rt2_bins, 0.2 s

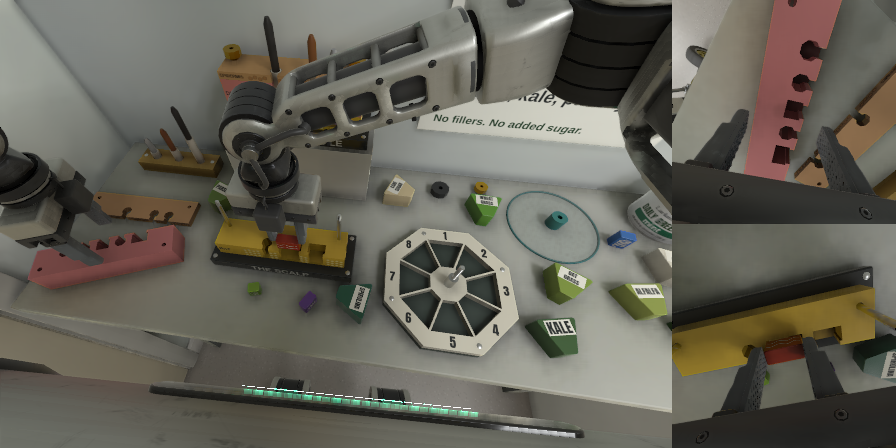R 338 104 86, 0 0 -100, -5 -100 0, 37. L 309 410 77, 0 0 -100, 95 33 0, 67. Base. Head 5 57. Camera 110 6 479, 54 5 -84, 9 -100 0

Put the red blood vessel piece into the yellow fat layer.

0 127 128 128 128 128 128 255 128 128 128 128 128 128 99 128 128 128 128 128
